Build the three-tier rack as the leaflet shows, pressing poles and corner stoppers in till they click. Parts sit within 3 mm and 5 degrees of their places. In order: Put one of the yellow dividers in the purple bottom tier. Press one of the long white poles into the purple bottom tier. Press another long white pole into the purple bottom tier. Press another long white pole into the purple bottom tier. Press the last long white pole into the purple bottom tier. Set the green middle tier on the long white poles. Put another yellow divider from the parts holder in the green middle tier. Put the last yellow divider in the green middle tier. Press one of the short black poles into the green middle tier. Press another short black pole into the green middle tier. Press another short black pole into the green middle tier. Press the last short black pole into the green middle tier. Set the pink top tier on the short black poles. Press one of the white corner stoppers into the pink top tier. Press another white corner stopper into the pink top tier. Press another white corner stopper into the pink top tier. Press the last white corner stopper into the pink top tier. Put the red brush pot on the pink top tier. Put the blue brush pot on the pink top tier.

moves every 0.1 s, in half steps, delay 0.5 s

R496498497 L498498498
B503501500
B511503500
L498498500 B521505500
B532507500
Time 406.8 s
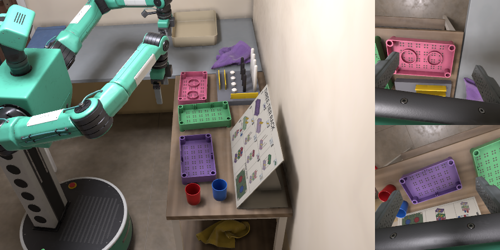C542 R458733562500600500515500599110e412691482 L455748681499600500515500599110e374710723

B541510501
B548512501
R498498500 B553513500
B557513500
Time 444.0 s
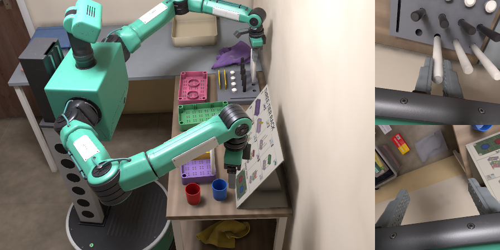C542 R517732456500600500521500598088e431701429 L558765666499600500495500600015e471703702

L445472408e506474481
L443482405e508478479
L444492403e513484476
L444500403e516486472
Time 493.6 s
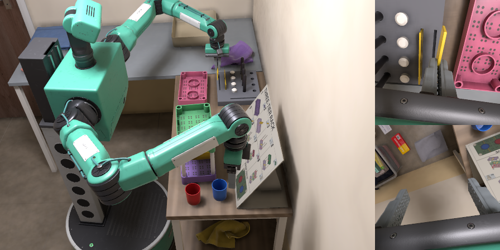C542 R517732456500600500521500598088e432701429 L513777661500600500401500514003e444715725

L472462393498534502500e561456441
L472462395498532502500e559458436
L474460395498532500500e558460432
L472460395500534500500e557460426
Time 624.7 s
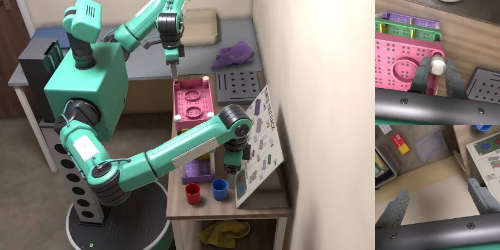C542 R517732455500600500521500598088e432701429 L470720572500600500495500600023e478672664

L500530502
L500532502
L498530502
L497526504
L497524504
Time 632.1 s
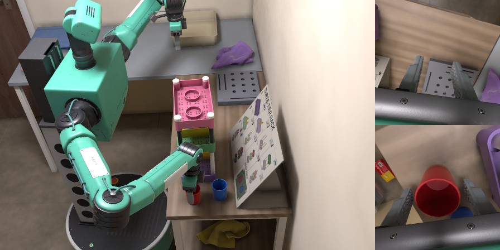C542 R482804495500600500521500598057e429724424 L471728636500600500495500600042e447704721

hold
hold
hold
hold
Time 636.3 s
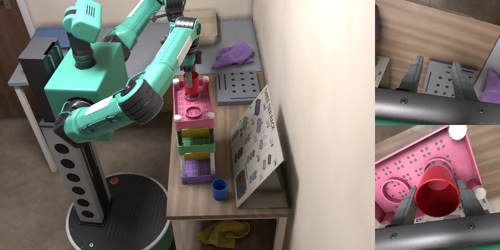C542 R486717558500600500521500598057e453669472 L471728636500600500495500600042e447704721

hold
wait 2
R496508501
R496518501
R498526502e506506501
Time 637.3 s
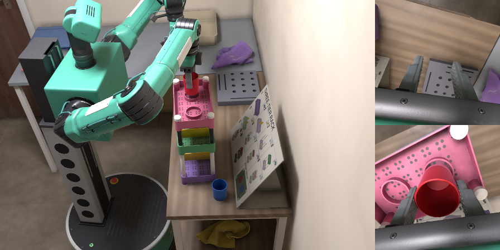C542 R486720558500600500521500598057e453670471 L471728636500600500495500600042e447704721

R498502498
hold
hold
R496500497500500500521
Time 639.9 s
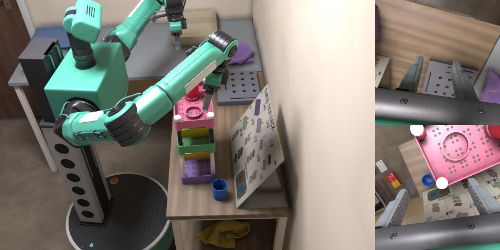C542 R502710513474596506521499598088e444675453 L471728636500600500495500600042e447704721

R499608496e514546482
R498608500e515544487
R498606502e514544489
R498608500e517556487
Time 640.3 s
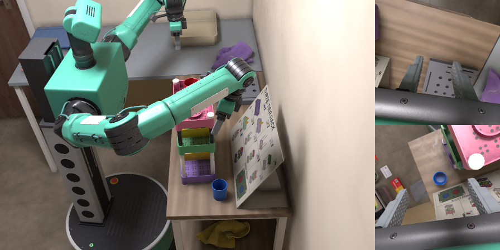C542 R507726500467594507521500598088e445682449 L471728636500600500495500600042e447704721

R496608499
R496608499
R498608500
R498602500e516544501
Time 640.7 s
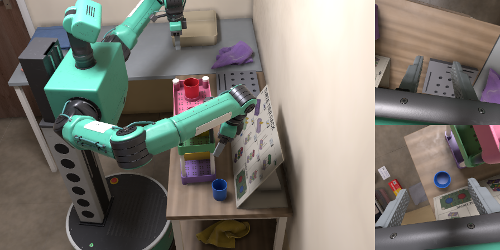C542 R507749499466594507521500598088e447691446 L471728636500600500495500600042e447704721

R498590500e517538505
R498568500e513530505
R498544500
R498522500
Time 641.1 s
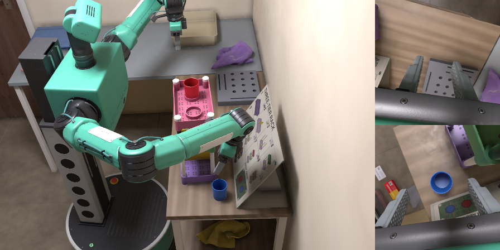C542 R507771499466594507521500598088e451702444 L471728636500600500495500600042e447704721

R498508500
hold
hold
hold
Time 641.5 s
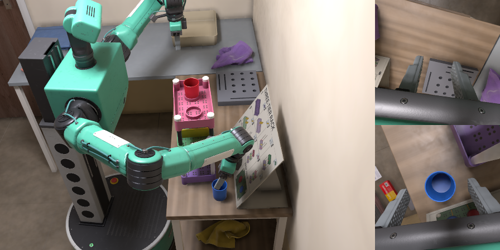C542 R507789499466594507521500598088e453709444 L471728636500600500495500600042e447704721

hold
R500498502
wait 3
R496510499
R494526499
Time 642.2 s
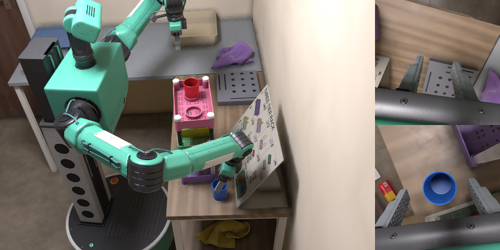C542 R507791499466594507521500598088e454709444 L471728636500600500495500600042e447704721

R494546499
R498554500
R498546500
R498528500
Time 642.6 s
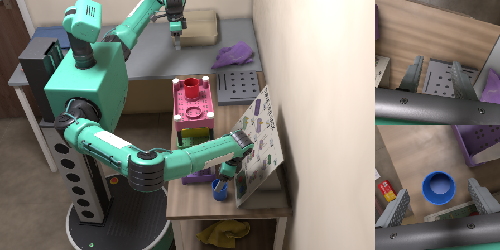C542 R507791499466594507521500598088e454710444 L471728636500600500495500600042e447704721

R498512500
hold
R498500500
R496500499500500500460
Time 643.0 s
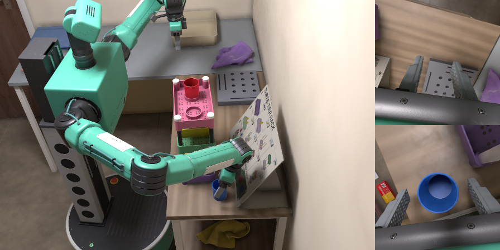C542 R507801499466594507521500598088e455715445 L471728636500600500495500600042e447704721

R496498499500500500460
R498498500500500500460
R498498500500500498460
R498498500500500500490e503496505
R498498500500500500490e503496505
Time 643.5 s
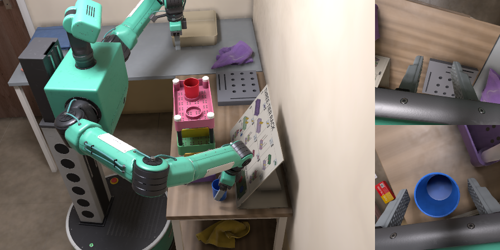C542 R507803499466594507521500598088e456716445 L471728636500600500495500600042e447704721

R500498500500500500490e503496505
Re504504503
hold
hold
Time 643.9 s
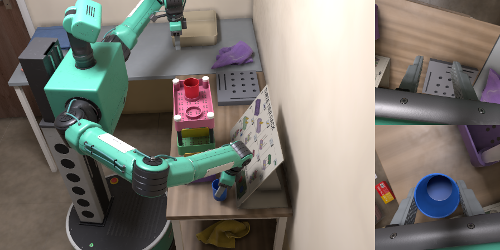C542 R506803499467594507521500598056e455716445 L471728636500600500495500600042e447704721

hold
hold
hold
R498482500
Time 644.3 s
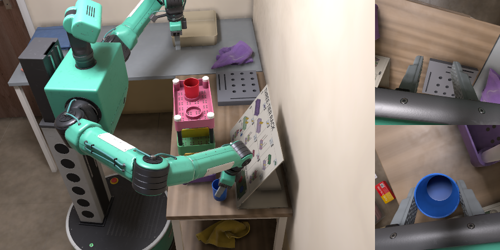C542 R507803499466594507521500598056e456715445 L471728636500600500495500600042e447704721

R498462500
R498430498
R496406497e488456498
R498390500e484446499
R498388502e485450501
R498388500e485454501
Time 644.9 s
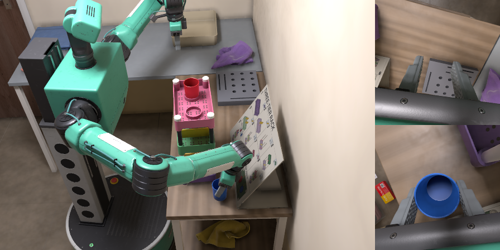C542 R507801499467594507521500598056e455714445 L471728636500600500495500600042e447704721

R498386500e487454504
R496388499e487456506
R494388501e486456508
R489388502500502500500e484456507
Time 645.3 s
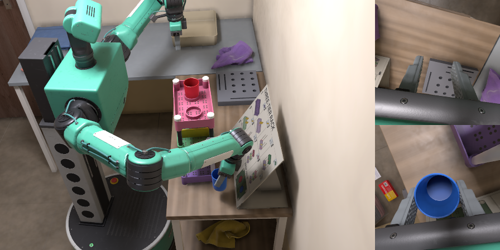C542 R506782499467594507521500598056e451704444 L471728636500600500495500600042e447704721

R487386504500504500500e484456509
R483390505500504500500e484458509
R478390506500504500500e484460509
R470392508500508502500e480458508
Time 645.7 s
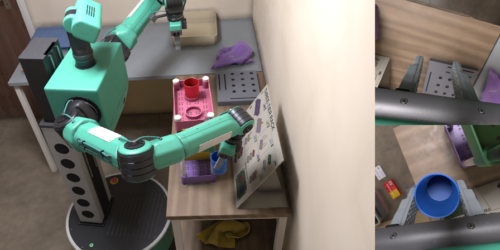C542 R506756499467594507521500598056e448694444 L471728636500600500495500600042e447704721

R460396515500512502500e476458508
R450404525500514500500e471458504
R442416538500518500500e469460504
R438438555500524500500
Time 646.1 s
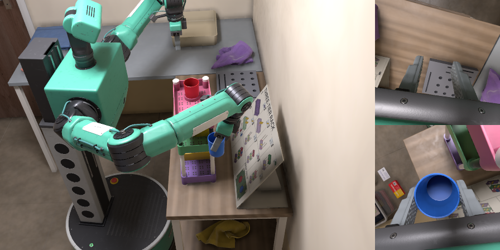C542 R503733500467594508524500597056e443685445 L471728636500600500495500600042e447704721

R443460574500528500500
R460488592500530500500e500472522
R478508602502528500500e515474536
R496528593502522500500e525484538
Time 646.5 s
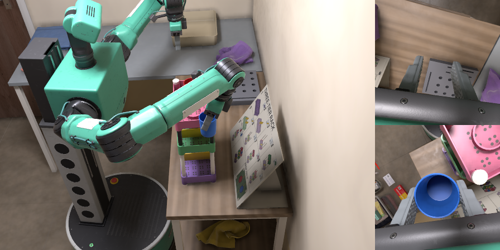C542 R495715504468594511532500595056e437676446 L471728636500600500495500600042e447704721

R504538572502516500500e528496532
R504538542502510500500
R501528516
R500514502
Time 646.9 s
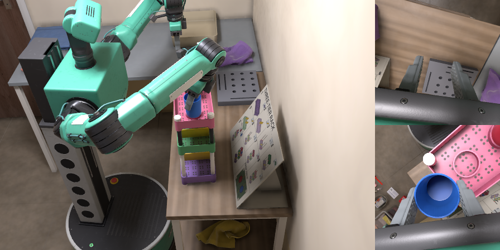C542 R486709520471594516550500587056e435669450 L471728636500600500495500600042e447704721

R498506498500502500500
hold
hold
R496510499498500498500
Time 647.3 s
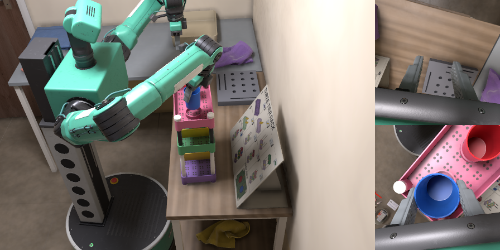C542 R486716533472594520558500581056e439669454 L471728636500600500495500600042e447704721

R496520499499500496500
R496528499
R496528499
R496526499
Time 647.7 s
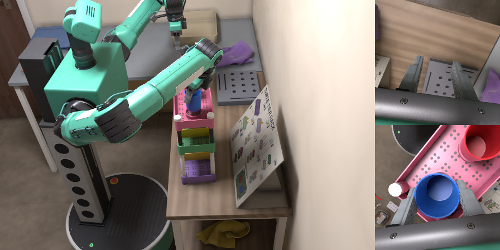C542 R487717533472594520559500581056e439670454 L471728636500600500495500600042e447704721

R496520497e504502501
hold
hold
R498500500
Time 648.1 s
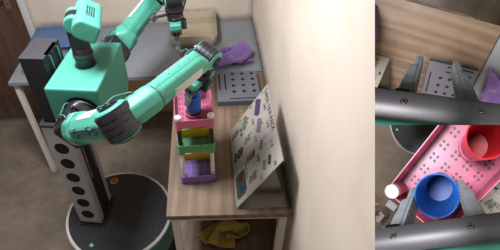C542 R486722534474595520559500581056e440671453 L471728636500600500495500600042e447704721

hold
R498500498500500500522
hold
hold
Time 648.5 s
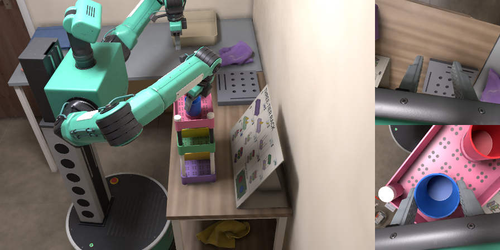C542 R486725534474594520559500581056e440671453 L471728636500600500495500600042e447704721

hold
R496496499
R498482500
R498464500
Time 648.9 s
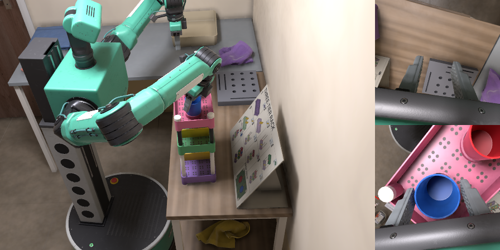C542 R486725533474594520559500581078e440671453 L471728636500600500495500600042e447704721

R497436495
R496414487e484476509
R496416458e474480495
R496432428e468494477
R496458404e465512459
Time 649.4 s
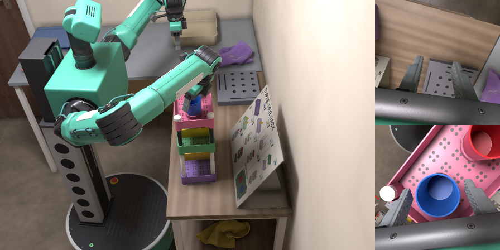C542 R486722533474594520559500581078e440671453 L471728636500600500495500600042e447704721

R498476394e466522455
R497490400e470524457
R496494416e474522464
R497496442e484514477
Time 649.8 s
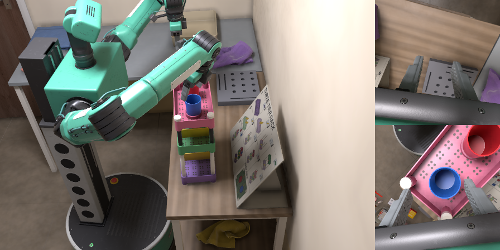C542 R486706526474595520559500581078e434667451 L471728637500600500495500600042e447704721

R497498465
R497498483
hold
hold
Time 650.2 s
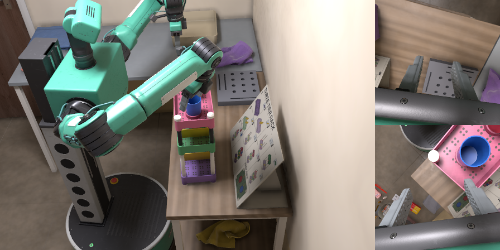C542 R486703506474594520559499581078e427672442 L471728636500600500495500600042e447704721

hold
hold
R498500500
hold
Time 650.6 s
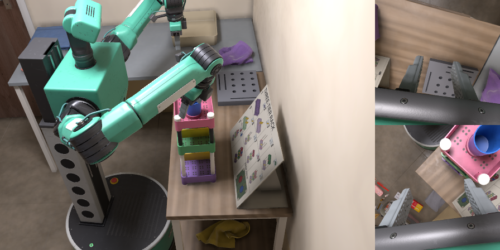C542 R486703501474594520559500581078e425673440 L471728636500600500495500600042e447704721

hold
hold
hold
hold
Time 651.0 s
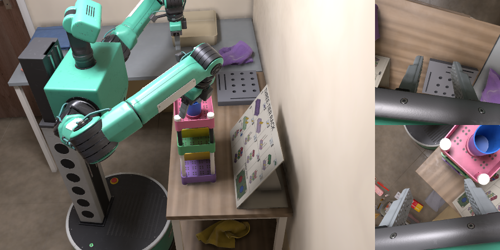C542 R486703501474594520559500581078e425673440 L471728636500600500495500600042e447704721

hold
hold
hold
hold
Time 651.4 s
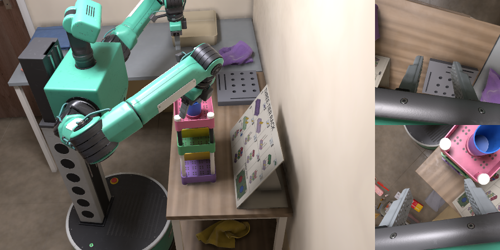C542 R486703501474594520559500581078e425673440 L471728636500600500495500600042e447704721

done
